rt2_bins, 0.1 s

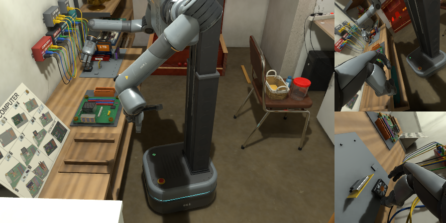R 493 -435 57, 34 -7 -94, 26 96 3, 64, tips 17 7 124, 27 87 125, 6 87 125, -13 41 67. L 287 381 157, 0 0 -100, 1 100 0, 16, tips 17 -24 108, 26 -69 109, 6 -44 75, -13 -40 66. Base. Camera 366 1248 872, -18 -78 -60, -97 23 0

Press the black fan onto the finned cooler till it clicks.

0 128 128 122 128 128 128 86 128 128 128 128 128 128 128 128 128 128 128 128 128 128 128 128 128 128 212 128 128 128 128 128 128 128 128 128 128 128 128 128 128 128
